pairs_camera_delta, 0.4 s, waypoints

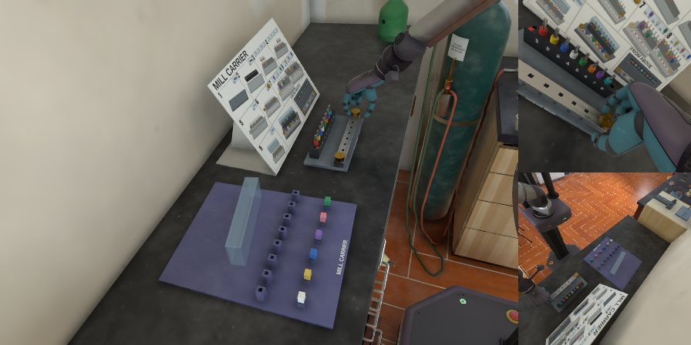R 294 -179 1059, 13 72 68, -92 -17 35, 21, tips 15 22 124, 16 73 125, 6 43 74, -10 40 66, -21 39 59. Base. Camera 673, -13 -72 -68

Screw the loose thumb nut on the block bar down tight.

position x=-4 y=-8 z=+10 rotation rx=-3.2 ry=-17.9 rz=-17.0 grip=+1 thumb thumb_x=+0 thumb_y=+0 thumb_z=+0 index index_x=+0 index_y=+0 index_z=+0 middle middle_x=+0 middle_y=+0 middle_z=+0 ring ring_x=+0 ring_y=+0 ring_z=+0 little little_x=+0 little_y=+0 little_z=+0 | base forward=+0 left=+0 turn_left=+0.0
